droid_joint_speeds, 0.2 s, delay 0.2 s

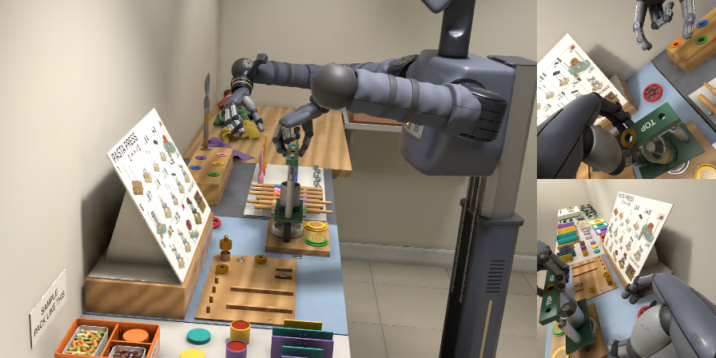R joints 63 65 -59 90 127 -70 -9, 502 -243 1057, -42 53 -73, 78 62 0, 62, tips 14 8 124, 24 85 125, 6 85 125, -10 40 66, -22 39 60. L joints 100 8 -94 119 60 -90 102, 408 -78 1044, 0 0 -100, -98 19 0, 25, tips 15 -27 124, 24 -67 125, 6 -67 125, -10 -43 56, -22 -41 51. Torso joints 720. Base. Camera 717 1595 1521, -14 -94 -31, -99 13 6

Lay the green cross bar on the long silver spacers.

[0.00, 0.00, 0.00, 0.00, 0.00, 0.00, 0.00, 0.35, 0.000, 0.000, 0.000, 0.000, 0.000, 0.000, 0.000, 0.000, 0.000, 0.000, 0.000, 0.000, 0.000, 0.000, 0.000, -0.03, 0.01, -0.03, 0.04, -0.08, 0.01, 0.06, 0.89, 0.000, 0.000, 0.000, 0.000, 0.000, 0.000, 0.000, 0.000, 0.000, 0.000, 0.000, 0.000, 0.000, 0.000, 0.000, 0.000, 0.000, 0.000, 0.00]
